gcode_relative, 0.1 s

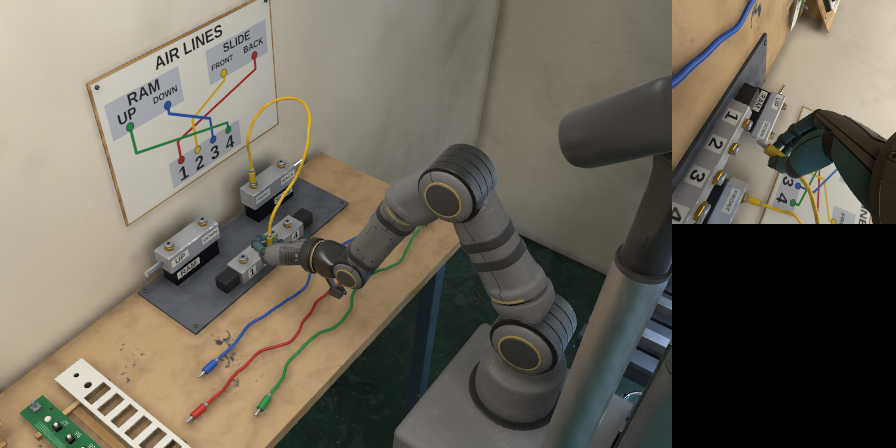R 583 24 962, 80 -47 -37, 55 82 16, 8, tips 13 28 104, 19 48 106, 3 49 104. Base. Camera -116 695 1900, 46 -57 -68, -78 -62 0

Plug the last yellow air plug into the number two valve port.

G91 G1 X9.2 Y-3.3 Z-1.8 A-2.7 B-1.7 C2.7 S0.0
